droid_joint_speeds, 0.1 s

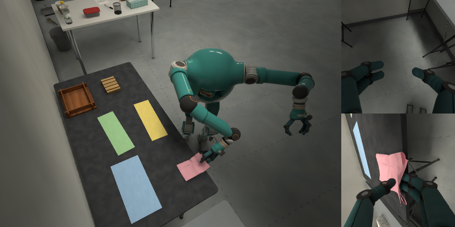R joints 132 24 -106 78 -104 100 141, 601 -73 27, 38 -63 -68, -31 60 -74, 7, tips 0 -13 145, 12 12 146, -12 10 147. L joints 21 95 38 122 -101 88 -41, 498 422 189, 57 12 -82, 20 -98 0, 56, tips 0 37 134, 12 -36 136, -12 -36 136. Torso joints 317. Base. Camera 1147 -297 1136, -62 2 -78, -2 100 4

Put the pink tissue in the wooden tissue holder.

[0.00, 0.01, 0.00, 0.01, 0.00, 0.00, 0.00, 1.00, 0.000, 0.012, 0.000, 0.000, -0.015, 0.000, 0.000, -0.024, 0.001, 0.00, 0.01, 0.00, 0.00, 0.00, 0.00, 0.01, 0.56, 0.000, 0.000, 0.000, 0.000, 0.000, 0.000, 0.000, 0.000, 0.000, 0.000, 0.000, 0.000, 0.00]
